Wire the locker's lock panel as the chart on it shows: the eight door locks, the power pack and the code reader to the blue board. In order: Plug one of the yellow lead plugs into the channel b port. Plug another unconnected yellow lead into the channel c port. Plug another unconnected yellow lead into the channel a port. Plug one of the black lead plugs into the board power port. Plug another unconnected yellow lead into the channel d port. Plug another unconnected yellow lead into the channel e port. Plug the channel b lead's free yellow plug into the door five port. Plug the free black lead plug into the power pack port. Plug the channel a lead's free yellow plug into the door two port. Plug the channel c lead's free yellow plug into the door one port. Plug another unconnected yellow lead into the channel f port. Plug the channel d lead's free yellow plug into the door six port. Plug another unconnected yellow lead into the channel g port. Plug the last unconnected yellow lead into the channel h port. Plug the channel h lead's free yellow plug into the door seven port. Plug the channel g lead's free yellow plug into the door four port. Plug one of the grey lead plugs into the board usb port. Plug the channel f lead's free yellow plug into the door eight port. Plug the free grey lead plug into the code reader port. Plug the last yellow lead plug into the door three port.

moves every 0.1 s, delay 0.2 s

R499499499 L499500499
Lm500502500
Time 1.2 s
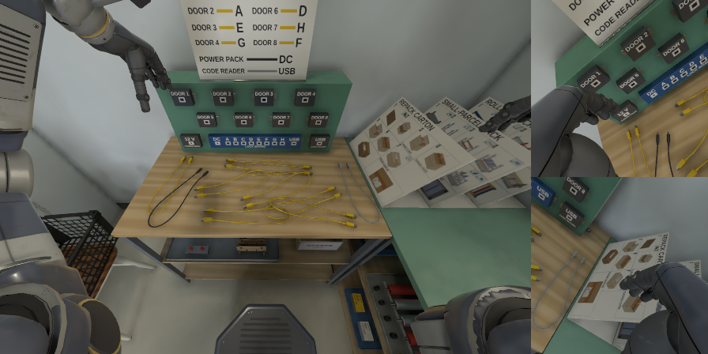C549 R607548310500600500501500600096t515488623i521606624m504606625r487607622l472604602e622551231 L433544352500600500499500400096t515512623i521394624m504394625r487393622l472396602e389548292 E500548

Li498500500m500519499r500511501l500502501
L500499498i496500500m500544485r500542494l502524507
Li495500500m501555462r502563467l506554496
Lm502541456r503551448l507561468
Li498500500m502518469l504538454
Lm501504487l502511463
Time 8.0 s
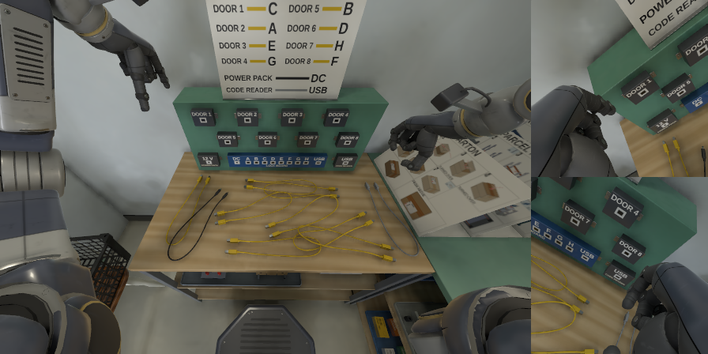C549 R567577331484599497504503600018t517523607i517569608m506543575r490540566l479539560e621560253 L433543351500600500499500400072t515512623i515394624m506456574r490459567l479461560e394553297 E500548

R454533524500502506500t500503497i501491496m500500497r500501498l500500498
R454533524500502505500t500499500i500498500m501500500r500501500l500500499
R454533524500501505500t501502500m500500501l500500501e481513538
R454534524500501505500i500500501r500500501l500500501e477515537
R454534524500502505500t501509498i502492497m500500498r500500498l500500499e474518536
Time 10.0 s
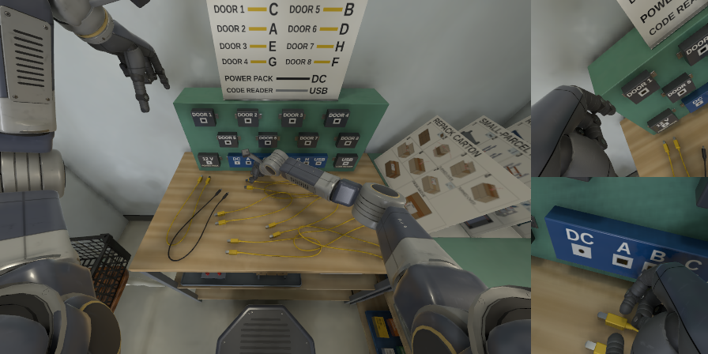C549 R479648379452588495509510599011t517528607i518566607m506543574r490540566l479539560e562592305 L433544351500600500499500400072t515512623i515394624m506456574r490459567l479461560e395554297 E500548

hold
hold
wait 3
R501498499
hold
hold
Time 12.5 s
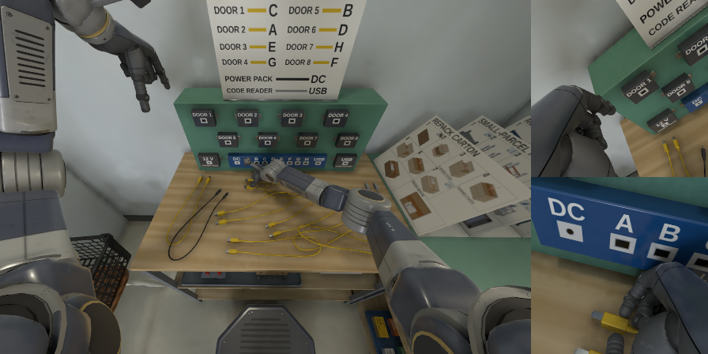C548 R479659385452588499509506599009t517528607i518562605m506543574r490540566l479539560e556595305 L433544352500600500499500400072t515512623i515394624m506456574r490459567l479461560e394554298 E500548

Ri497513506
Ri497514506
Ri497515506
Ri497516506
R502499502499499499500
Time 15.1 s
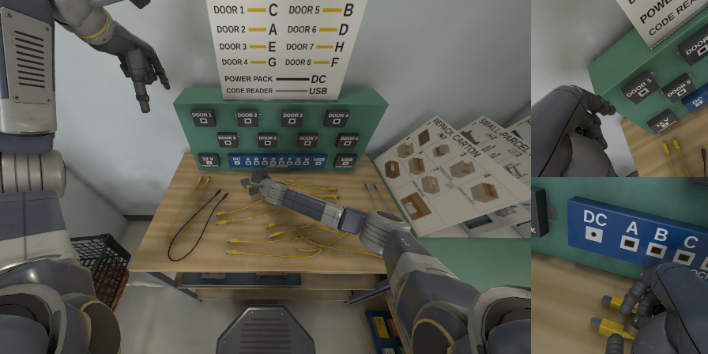C549 R479654373454586520507481598012t517528607i517566608m506543574r490540566l479539560e567605295 L433544351500600500499500400072t515512623i515394624m506456574r490459567l479461560e394554297 E500548

R500510500
R501506499
R501502499
hold
hold
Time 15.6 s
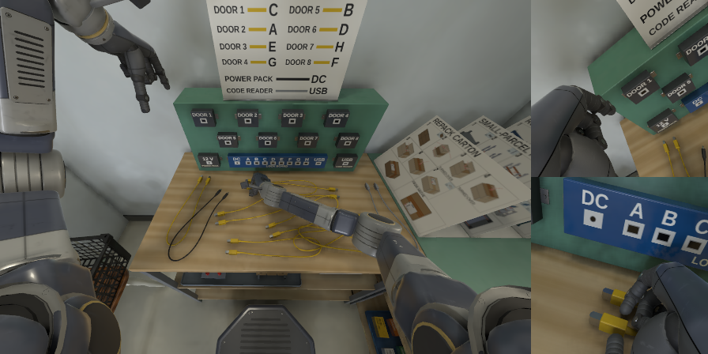C549 R479660375454586521508481598012t517528607i517566608m506543574r490540566l479539560e565607294 L433544351500600500499500400072t515512623i515394624m506456574r490459567l479461560e394554297 E500548

hold
R501501499
R501504499
R500505499e498500501
R501506498e498500501
R501499499500500500500e499500500
Rt500500499
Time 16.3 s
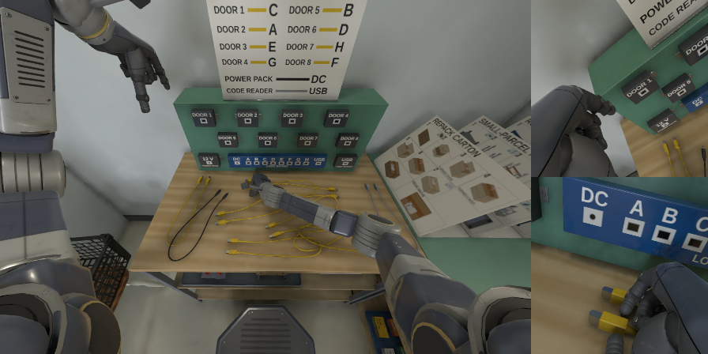C549 R479661375454586522508480598012t517528607i517566607m506543574r490540566l479539560e564607294 L433544351500600500499500400072t515512623i515394624m506456574r490459567l479461560e394554297 E500548

hold
hold
hold
hold
hold
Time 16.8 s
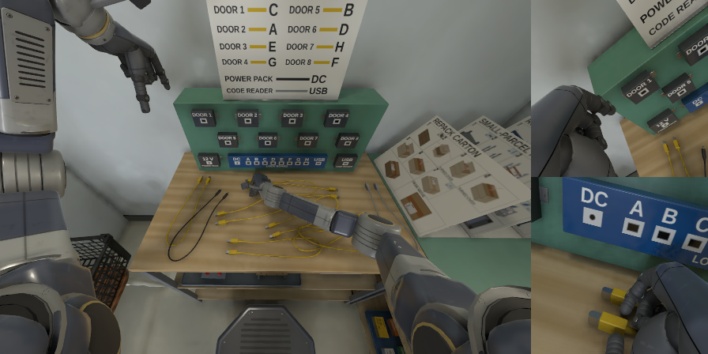C549 R479661375454586521508480598011t518528606i517566608m506543574r490540566l479539560e565608294 L433544351500600500499500400072t515512623i515394624m506456574r490459567l479461560e394554297 E500548

R500500499
R500500499500501500500
Rt500504500i501496500
Ri501495500
R500501498t500504500
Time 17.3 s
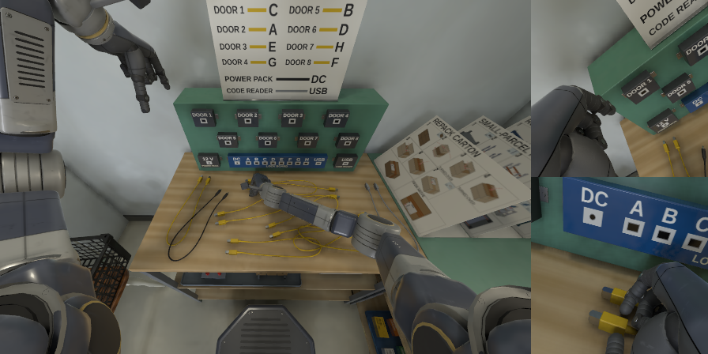C549 R479661375455586522509480598011t518528606i517566608m506543574r490540566l479539560e564608294 L433544351500600500499500400072t515512623i515394624m506456574r490459567l479461560e394554297 E500548

Ri500495500
R500501499499500501500t500502500i500495500
hold
Rt500501499i500498499
Rt501510494i502491494m500500497r500500498l500500498
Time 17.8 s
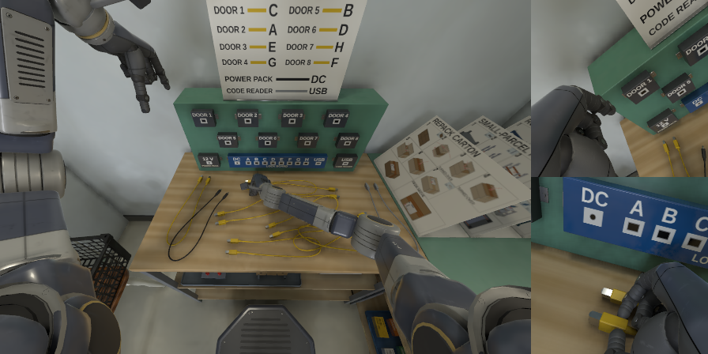C549 R479661375454586522509480598003t518533606i518558608m506543574r490540566l479539560e564608294 L433544351500600500499500400072t515512623i515394624m506456574r490459567l479461560e394554297 E500548

Rt502518490i503484490r500500497l500500497
Rt503520488i504483489m500500497
R501501499t503521487i504481488m500500497r500500497l501500497
Rm500500497r500500497
Rt502521487m500500497l501501498
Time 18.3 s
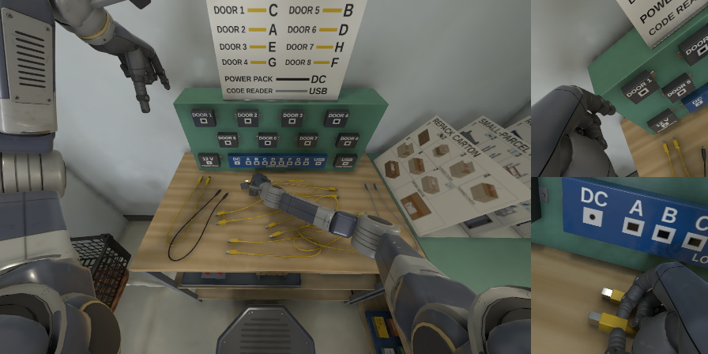C549 R479661375454586521509480598002t518534606i519558607m506543571r490540563l479539556e564608294 L433544351500600500499500400072t515512623i515394624m506456574r490459567l479461560e394554297 E500548

Rm500500497r500500497l500500498
R501501499
R501498497m500500497r500501497l500500498
R502495493
R502492486500495500500t502520487i504482488m500500497r500501498l500501498
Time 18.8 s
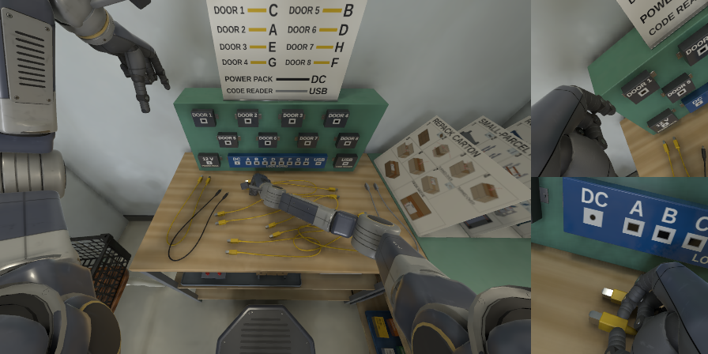C549 R479660374454586521509481598001t518534607i518558608m506543566r490540559l479539553e565608293 L433544351500600500499500400072t515512623i515394624m506456574r490459567l479461560e395554297 E500548

R502492480500490500500t502516490i503485491r500501498
R502496478500487500500t501511493i502490494m500501498l500501498
R502502480500486500500t501510494i502491495l500501499
R502505487500490500500m500501499r499501499e511491503
R501506494500495500500t500508495i501492496l500501500e504494503
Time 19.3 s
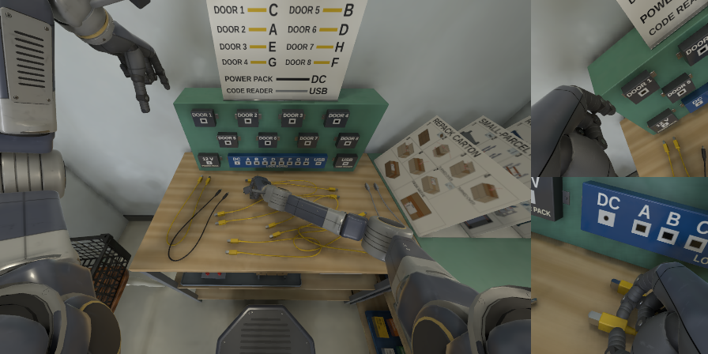C549 R479658365452586514494481598002t518534607i519558608m506544563r490541556l478541551e573606292 L433544351500600500499500400072t515512623i515394624m506456574r490459567l479461560e394554297 E500548

R501504497t500503499i500497499r500501500l500500501e501498502
R501502498t500499500i499501500m500499501r501499500l500499500e500499501
Rt501497500i500502500
Rt500496501i499503499
R500500499t500495501i499504500
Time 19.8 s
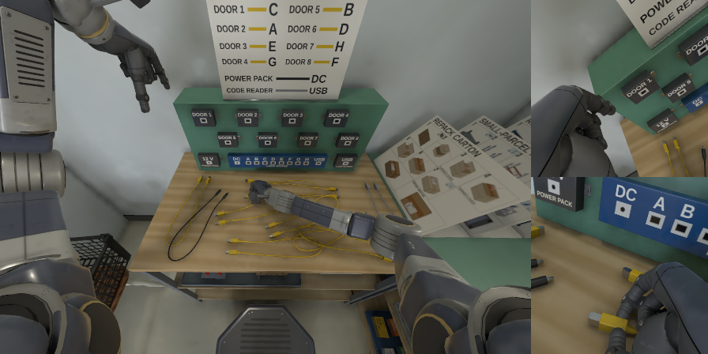C549 R480661363451586511487481597003t518533606i519559608m506544563r491541556l478541551e575605292 L433544351500600500499500400072t515512623i515394624m506456574r490459567l479461560e395554297 E500548

Rt499492501i499507500m500500505r499500503l501500502
Rt499493500m500500506r499499504l501499505
Rm500501507r499499507
Rm500500506r500500504
R501500498r500500503l500500504
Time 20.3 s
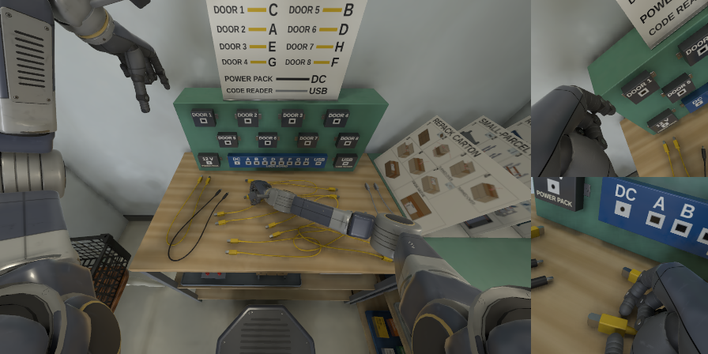C549 R480660363451586510487481597013t518527606i517566608m506543568r490540559l479540554e575605292 L433544351500600500499500400072t515512623i515394624m506456574r490459567l479461560e394554297 E500548

R501495499m500500503r500500502l500500504
R501489499i500499500r500500504
R501483505499502501500t499502499i500497499r500500503
R501481513497505502500t500501500i500499500
R501484523495508503500t500503499i500497499
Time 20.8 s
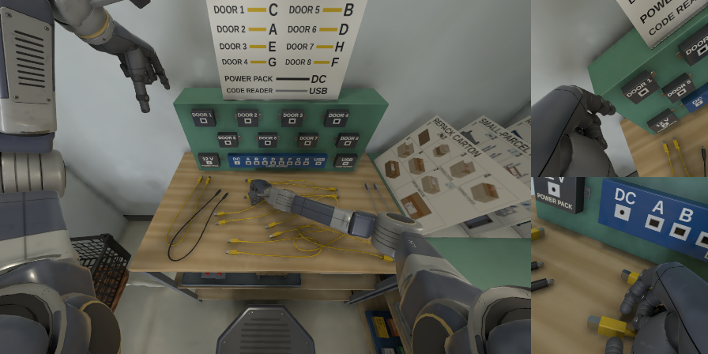C549 R480657363451586510487481597016t517524607i517566608m506544574r490540565l478539559e575603294 L433544351500600500499500400072t515512623i515394624m506456574r490459567l479461560e394554297 E500548

R501489531493511503500t501508498i502492497m500500498r500500498l501500498e483483519
R501493529493511503500t500501500i500499500m500500501r500501500l501500500e482484517
R500495521495508503500t500500501i499503501m500500501r500500501
R501497511497505501500r500500501l500500501
R501498503499502500500
